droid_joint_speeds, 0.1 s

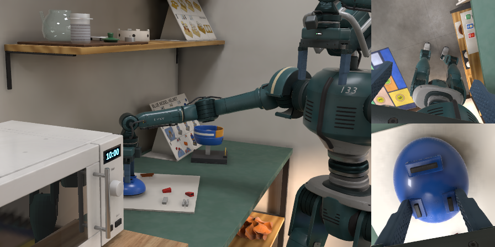R joints 55 58 -50 46 -109 85 24, 483 -586 72, -1 1 -100, -66 -75 0, 61. L joints 153 30 -111 97 -36 99 -119, 333 118 508, 0 0 -100, 0 -100 0, 110. Torso joints 492. Base. Camera 1262 797 619, -59 -78 -21, -80 60 2

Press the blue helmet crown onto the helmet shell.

[-0.58, 0.87, 0.18, 1.01, 0.47, -0.01, 0.30, 0.53, 0.00, 0.00, 0.00, 0.00, 0.00, 0.00, 0.00, 0.00, 0.000, 0.000, 0.000, 0.00]
